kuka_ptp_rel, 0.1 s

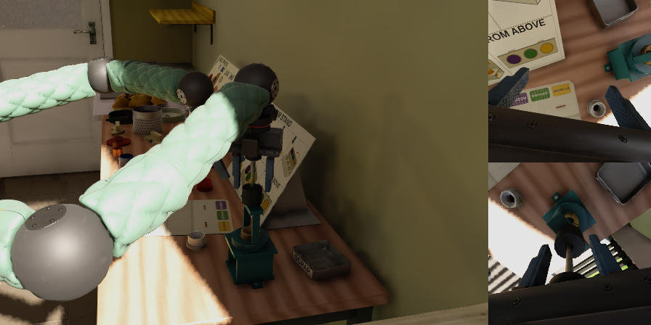R joints 105 55 -88 96 -81 103 167, 796 -371 216, 0 0 -100, 82 -57 0, 55. L joints 99 17 -87 93 -98 73 38, 828 -174 177, 36 -30 -88, -64 -76 0, 110. Torso joints 477. Camera 407 -1232 637, 37 85 -37, 92 -38 3

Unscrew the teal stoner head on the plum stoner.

R: PTP_REL {A1 -0.06, A2 0.06, A3 0.01, A4 0.03, A5 -0.04, A6 -0.03, A7 -0.03}
